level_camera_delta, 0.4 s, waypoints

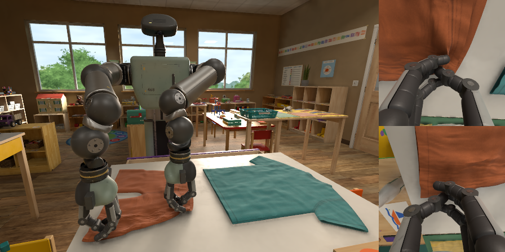R -222 362 394, -1 100 0, 98 1 19, 0, tips 0 2 139, 23 -5 141, 0 12 147, -23 -4 141. L -26 360 489, 0 100 0, 98 0 19, 0, tips 0 -4 139, 23 4 141, 0 -13 148, -23 4 141. Base. Camera 1167, 0 23 97, 100 0 0

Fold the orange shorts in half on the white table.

R500497500500501500500t500510494i500501501m500484494r500501501 L500498501501499500500t500491494i500500500m500517494r500499501 B500500500
